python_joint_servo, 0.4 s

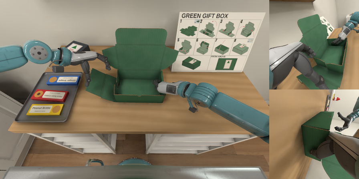R joints 31 48 -51 117 29 -32 -43, 502 -141 40, 81 -3 -59, 4 100 0, 3, tips 16 43 123, 22 61 124, 4 62 124. L joints 89 59 -97 108 103 -29 2, 484 143 135, -9 -41 -91, -76 62 -20, 96, tips 15 33 109, 21 -83 126, 4 -84 125. Torso joints 344. Base. Head 0 54. Camera 128 0 509, 58 0 -81, 0 -100 0
right.servo_j([0.544, 0.843, -0.898, 2.034, 0.504, -0.563, -0.752])
right.gripper.move(0.003)
right.move_thumb(0.016, 0.043, 0.123)
right.move_index(0.022, 0.061, 0.124)
right.move_middle(0.004, 0.062, 0.124)
left.servo_j([1.561, 1.035, -1.690, 1.880, 1.804, -0.499, 0.031])
left.gripper.move(0.096)
left.move_thumb(0.015, 0.033, 0.109)
left.move_index(0.021, -0.083, 0.126)
left.move_middle(0.004, -0.084, 0.125)
torso.move(0.344)
base.move(0.000, 0.000, 0.000)
head.move(0.000, 0.950)

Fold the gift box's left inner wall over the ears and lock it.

right.servo_j([0.528, 0.840, -0.897, 2.024, 0.479, -0.540, -0.758])
right.gripper.move(0.000)
right.move_thumb(0.020, 0.074, 0.105)
right.move_index(0.021, 0.043, 0.116)
right.move_middle(0.004, 0.051, 0.119)
left.servo_j([1.353, 1.072, -1.416, 1.663, 2.223, -0.759, -0.859])
left.gripper.move(0.086)
left.move_thumb(0.016, 0.024, 0.116)
left.move_index(0.021, -0.077, 0.125)
left.move_middle(0.004, -0.077, 0.125)
